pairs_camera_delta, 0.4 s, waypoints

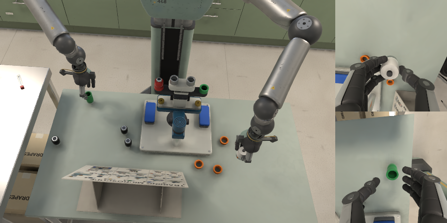R -378 -98 1322, -5 54 84, 4 -84 54, 51, tips 0 -35 145, 23 34 147, 0 34 147, -23 34 147. L 308 166 1148, -5 53 84, -3 84 -53, 35, tips 0 25 145, 23 -17 145, 0 -28 147, -23 -17 145. Base. Camera 1182, 5 -54 -84

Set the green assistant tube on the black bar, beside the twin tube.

R: position x=-2 y=+22 z=+35 rotation rx=+0.1 ry=+0.3 rz=+0.4 grip=+1 thumb thumb_x=+0 thumb_y=+0 thumb_z=+0 index index_x=+0 index_y=+0 index_z=+0 middle middle_x=+0 middle_y=+0 middle_z=+0 ring ring_x=+0 ring_y=+0 ring_z=+0 | L: position x=+0 y=+0 z=+0 rotation rx=+0.0 ry=-0.1 rz=+0.0 grip=-15 thumb thumb_x=+0 thumb_y=-14 thumb_z=-4 index index_x=+0 index_y=+3 index_z=-1 middle middle_x=+0 middle_y=+18 middle_z=-6 ring ring_x=+0 ring_y=+1 ring_z=-1 | base forward=+0 left=+0 turn_left=+0.0
